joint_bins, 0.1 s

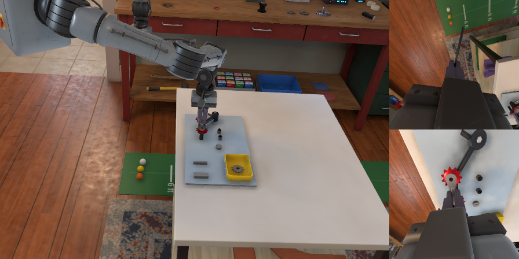R joints 67 45 -90 80 -71 -13 69, 502 -313 79, 0 0 -100, 81 -59 0, 8. L joints 74 31 -88 67 -78 -10 152, 568 246 129, 0 0 -100, 47 -88 0, 3. Torso joints 525. Base. Camera -372 -1293 984, 53 61 -59, 79 -61 7

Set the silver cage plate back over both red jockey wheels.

128 128 128 128 129 128 128 0 128 128 128 128 128 128 128 0 128 128 128 128
